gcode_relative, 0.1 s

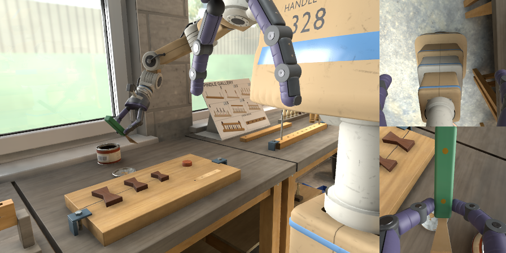R 220 -655 143, 65 35 -67, 53 -85 7, 15, tips 0 -16 145, 0 16 146. L 283 -27 316, 0 0 -100, 0 -100 0, 126, tips 0 75 146, 0 -74 147. Base. Camera 480 197 338, -51 -83 -22, -85 53 -4

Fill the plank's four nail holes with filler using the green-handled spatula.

T1 G91 G1 X-11.5 Y20.2 Z-1.5 A-0.3 B1.2 C7.4 S0.3
